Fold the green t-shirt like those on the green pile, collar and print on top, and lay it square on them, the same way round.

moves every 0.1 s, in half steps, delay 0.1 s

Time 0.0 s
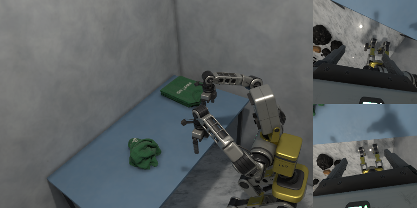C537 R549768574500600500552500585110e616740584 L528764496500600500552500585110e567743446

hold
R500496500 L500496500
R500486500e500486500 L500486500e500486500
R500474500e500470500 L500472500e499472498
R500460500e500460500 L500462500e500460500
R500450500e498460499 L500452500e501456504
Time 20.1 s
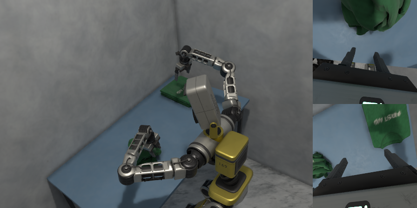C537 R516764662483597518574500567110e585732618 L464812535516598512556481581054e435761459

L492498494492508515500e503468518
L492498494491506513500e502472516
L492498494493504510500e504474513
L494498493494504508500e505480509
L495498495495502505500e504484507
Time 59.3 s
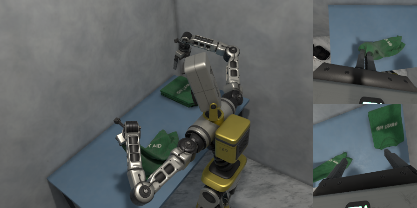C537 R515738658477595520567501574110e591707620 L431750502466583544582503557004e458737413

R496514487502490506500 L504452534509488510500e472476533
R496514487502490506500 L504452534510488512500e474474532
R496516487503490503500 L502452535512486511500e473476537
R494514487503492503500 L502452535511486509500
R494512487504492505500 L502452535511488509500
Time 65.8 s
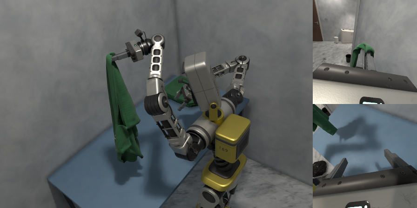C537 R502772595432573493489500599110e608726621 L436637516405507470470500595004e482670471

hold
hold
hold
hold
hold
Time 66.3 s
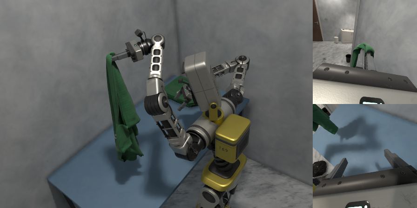C537 R502772595432573493489500599110e608726621 L436637516405507470470500595004e482670471

hold
hold
hold
hold
hold
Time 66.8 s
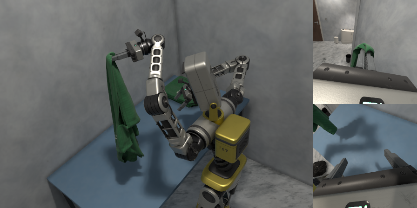C537 R502772595432573493489500599110e608726621 L436637516405507470470500595004e482670471

hold
hold
hold
hold
hold
hold
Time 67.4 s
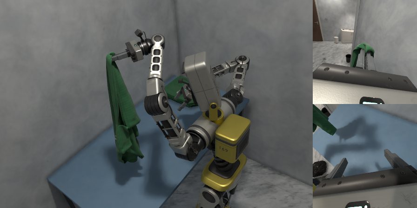C537 R502772595432573493489500599110e608726621 L436637516405507470470500595004e482670471

hold
hold
hold
hold
hold
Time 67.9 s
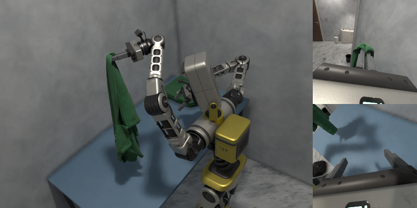C537 R502772595432573493489500599110e608726621 L436637516405507470470500595004e482670471

hold
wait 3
L505518503500502500500
L510538506500504500500e500500477
L512546505500506500500e504500472
L512546505500506500500e503500474
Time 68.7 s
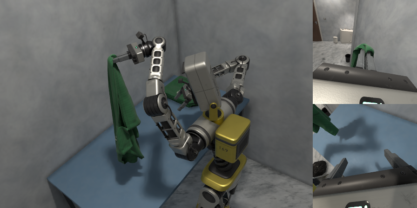C537 R502772595433573493489500599110e608726621 L437641517404507471471500596004e481670469

L512546505500506500500e500500477
L512546507499506498500e497502482
L512544507501506498500e498502484
L509544510502506499500e497502488
L497540520501504498500
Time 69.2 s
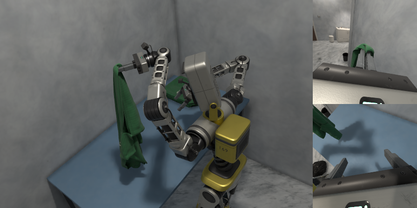C537 R502772595433573493489500599110e608726621 L440653518403507478478500597004e481670463

L485538529
L481538535501500496500
L481536535501502496500
L480534533501502496500
L480536533501502496500
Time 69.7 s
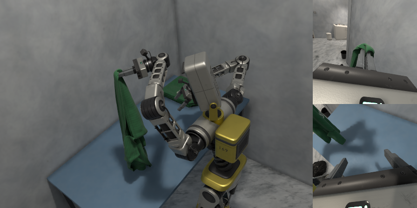C537 R502772595433573493489500599110e608726621 L437664526403510480480500598004e478671467

L479536535501502496500
L481536535501502496500
L480536533
L480536533501502496500
L480536533
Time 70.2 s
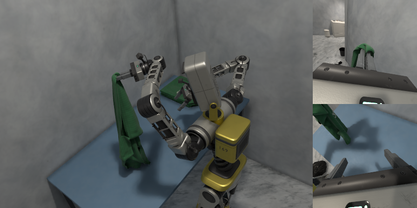C537 R502772595432573493489500599110e608726621 L432674535403514481481500598004e474674474

L480536533501502496500
L481536535
L481536535501502496500
L481536535501502496500
L480534533501502496500
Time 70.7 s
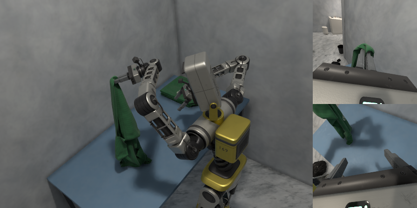C537 R502772595432573493489500599110e608726621 L426684544403519483483500598004e470677482

L482536532501502496500
L482536532
L481536535501502498500
L479536535501502496500
L480536533501502496500
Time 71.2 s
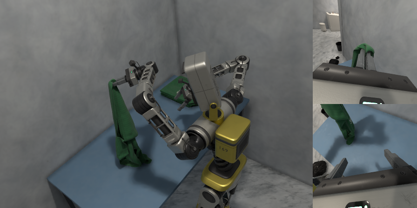C537 R502772595432573493489500599110e608726621 L421694553404522484484500599004e467681490

L480536533501502496500
L480536533501502496500
L483536534501502496500
L483536534501502496500
L481536535
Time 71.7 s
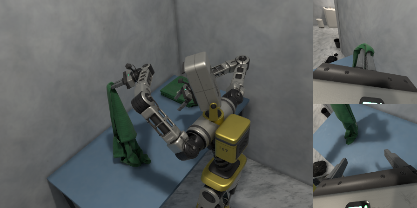C537 R502772595433573493489500599110e608726621 L415704562405527486485500599004e464687498

L480536533501502498500
L480536533501502496500
L480534533501502496500
L481536535501502496500
L481536535501502496500
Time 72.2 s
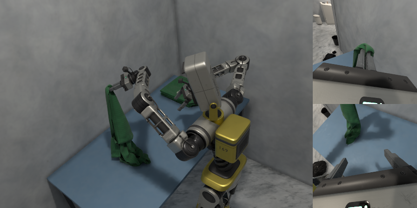C537 R502772595433573493489500599110e608726621 L409714571406531487487500599004e463694507

L481536535501504496500
L482536532
L483536534501502498500
L481536535501502496500
L482532532501502496500
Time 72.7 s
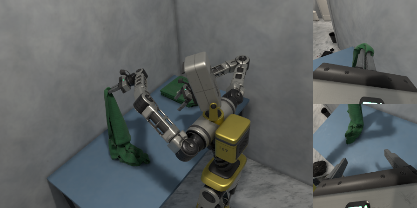C537 R502772595433573493489500599110e608726621 L405723580407534489488500599004e463703515

L489520520
hold
hold
R500500500
hold
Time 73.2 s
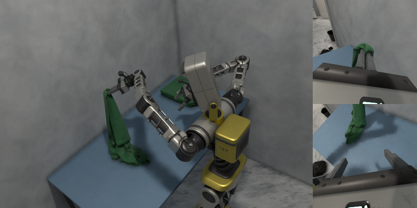C537 R502772595432573493489500599110e608726621 L402729585407536490489500599004e464708520

hold
hold
hold
hold
hold
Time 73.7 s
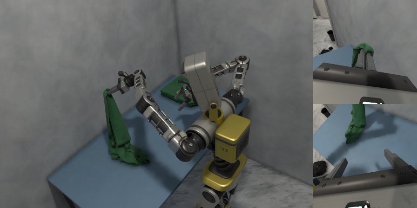C537 R502772595432573493489500599110e608726621 L402729585407536490489500599004e464708519

hold
hold
hold
hold
hold
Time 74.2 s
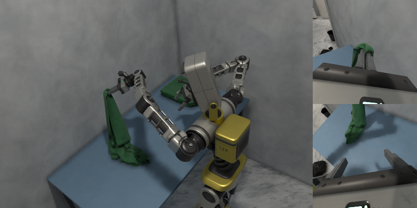C537 R502772595432573493489500599110e608726621 L402729585407536490489500599004e464708519

hold
hold
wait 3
R480512487501500498496 L493500490500506500500
R462524476501502496491 L486502479499512498500
R453528468500502494500 L480504473499512498500
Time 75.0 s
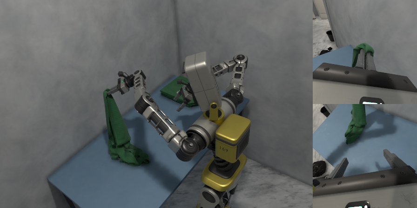C537 R499774593433574493490500599101e605725622 L401729584407536493492500600004e463707518

R456528469500502494496 L482502474499512498500
R457528473500504494500e412472506 L485500477499514498500
R456528471500504494495 L483502478501514498500
R456528469500502494500 L483504476502512499500
R456528471500502494496 L483502476500512500500
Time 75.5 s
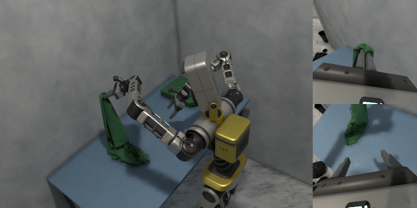C537 R487782585438578495492500600092e581717625 L396730577408538504504500600004e455702505

R457528473500502494500 L483502476499514498500
R456528471500502494496 L483502476499514498500
R456528469500502494500 L485502475499514498500
R456528471500502494495 L485502475499514498500
R456528471500504494500e431504478 L483502476500514500500
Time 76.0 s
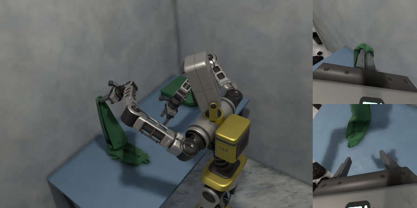C537 R475789577443582497495500600079e559717622 L392731570409539515517500599004e449700492

R456528471500504494496e432504474 L483502476500514500500
R456528471501502496500 L485502475499514498500
R456526471501502496495 L485502475499512498500
R456526471500502494500 L485502475500512500500
R456528471500502494496 L485502475500514500500
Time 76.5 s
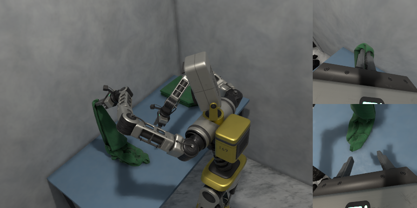C537 R463797569448585499497500600070e541720615 L387731563412540526528500596004e446700479

R456528471500502494500 L485502475499514498500
R459526472500502494500 L485502477499512498500
R474516482 L490500486500508500500
L497500497
hold
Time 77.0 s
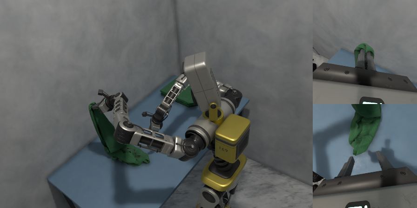C537 R453803562452588500499500600066e528725607 L384732558416541535538500593004e443702469

hold
hold
hold
hold
hold
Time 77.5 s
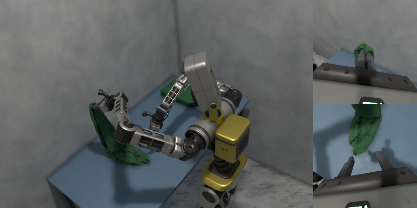C537 R453803562452588499499500600066e528725607 L384732558415541534538500593004e443702469

hold
hold
hold
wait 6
L500500500499502498500
L500508500496508493500
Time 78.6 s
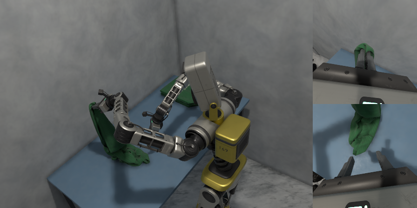C537 R453803562452588499499500600066e528725607 L384732558415541534538500593004e443702469

L499514498490514488500
L501518496487516485500
L501520498487518483500
L501520498487518483500
L501520498487518483500
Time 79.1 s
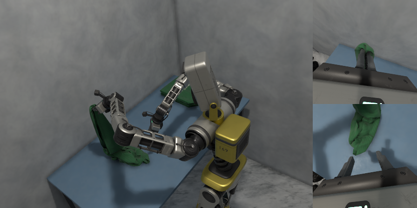C537 R454803562452588499499500600066e528725607 L384736558427555540550503586004e443703466

L501520498487518485500
L501520498487518485500
L501520496485516485500
L501518496485516484500
L503518497487518483500
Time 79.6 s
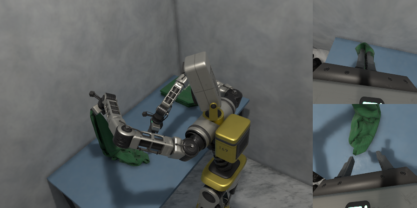C537 R453803562452588499499500600066e528725607 L384742557443570543564505577004e442706466

L503518497487518485500
L503520495487518485500
L503518495487518485500
L501518496485516485500
L503518495485516485500
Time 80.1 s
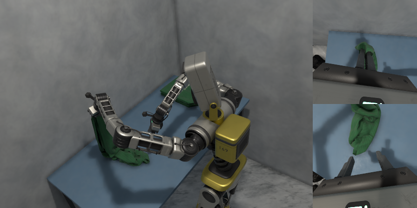C537 R453803562452588499499500600066e528725607 L385747556461582541576503565004e440709469

L504516499488516487500e487538527
L501510498493510490500e479564521
L498508494496504495500e481562514
L496502495e491534505
Le497510503
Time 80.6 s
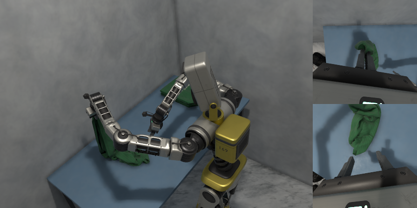C537 R453803562452588499499500600066e528725607 L385750555473589538582500557004e436720475

L500498500500500500500
R500500500
hold
hold
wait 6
R487514485500506500497
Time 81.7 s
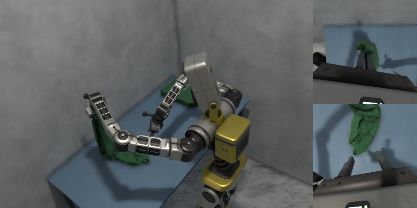C537 R453803562452588499499500600066e529725607 L385750555473589538582501557004e436722475

R475528472501512502500
R471534465501514502500
R472532466501514504495
R472532466501512504500
R474534466501512502497
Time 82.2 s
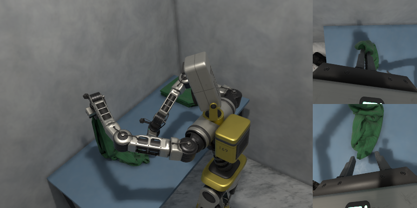C537 R447811555451587505510500600058e521730599 L385750555473589538582501557004e436722475

R471532465501514502500
R472532466501514504497
R474532466501512502500
R474532466501512502500
R472532466501514504500
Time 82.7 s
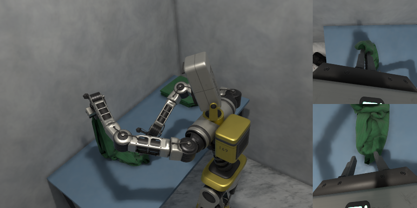C537 R439820545451586511522500598052e512739587 L385750555473589538582501557004e436722475

R472530468499512504500e486552458
R484518480499506502500
R496506495500502500497
R500500500
hold
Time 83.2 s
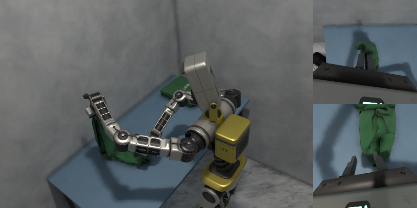C537 R435825540450585515529500596049e509748578 L385750555473589538582501557004e436722475

hold
hold
hold
hold
R499498498
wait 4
R492514502500500500497e501522496
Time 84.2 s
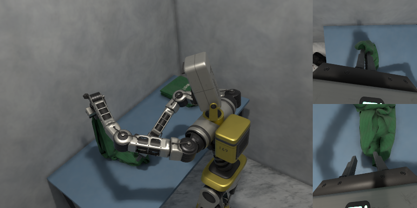C537 R435825540450585515529500596049e509748578 L385750555473589538582501557004e436722475

R483528505e504540491
R481532505e502540485
R480530504500500500496
R480532504
R480532504
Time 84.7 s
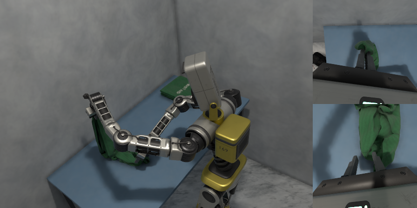C537 R430832541450586515529500596042e509756575 L385750555473589538582501557004e436722475

R480530504e501532475
R481528505e506536477
R488518503e504524486
R496506501501500502497
hold
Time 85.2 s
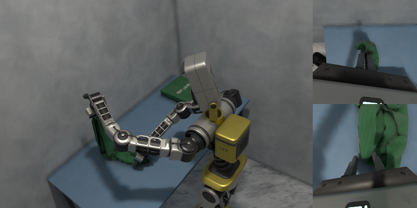C537 R426839542450585515529500596040e510763569 L385750555473589538582501557004e436722475

hold
hold
hold
R500500500500500500491
hold
hold
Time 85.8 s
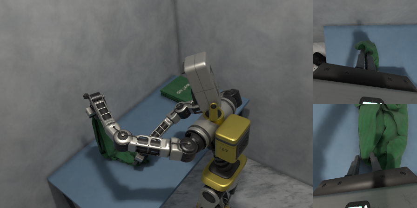C537 R426839542450585515529500596030e510763569 L385750555473589538582501557004e436722475

hold
R500500500500500500490
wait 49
R500500500500500500490
hold
hold
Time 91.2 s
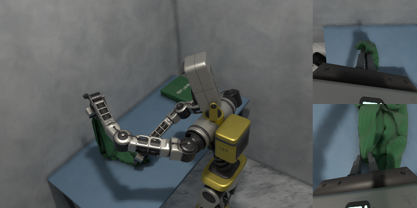C537 R426839542450585515529500596012e510763569 L385750555473589538582501557004e436722475

hold
R500500500500500500495
R500500500500500500495
hold
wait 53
R509480504
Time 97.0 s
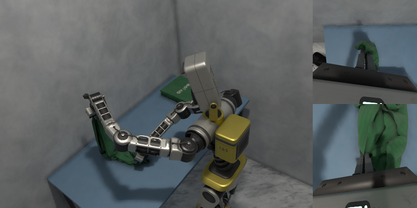C537 R426839542450585515529500596003e510763569 L385750555473589538582501557004e436722475

R519458507
R521450509
R521452509
R519452509
R520452511
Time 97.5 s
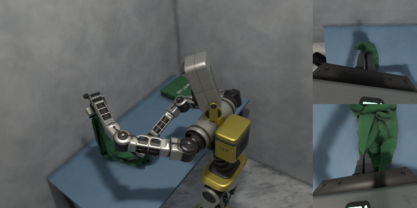C537 R430829544450585515529500596003e510756578 L385750555473589538582501557004e436722475

R526454518500502500500
R532454526501504502500
R533454530501506502500
R534456532501506502500
R534456532501506502500
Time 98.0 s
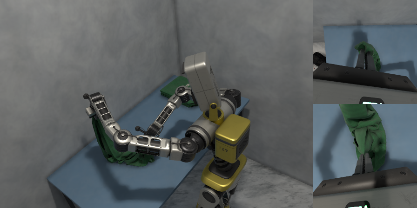C537 R438816549449584517531500595003e514747589 L385750555473589538582501557004e436722475

R534454532501506502500
R533454530501506502500
R534456532502506501500
R534454532502506501500
R531456529501504502500
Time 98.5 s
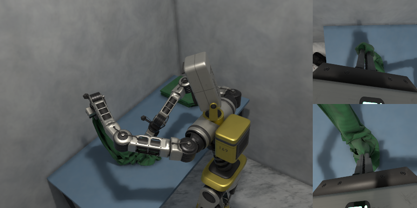C537 R447803558448583520536500593003e520739600 L385750555473589538582501557004e436722475

R519474517
R506492507
hold
hold
hold
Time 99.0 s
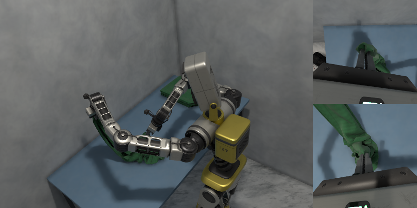C537 R452797562448583521538500593003e525735605 L385750555473589538582501557004e436722475

hold
hold
hold
hold
hold
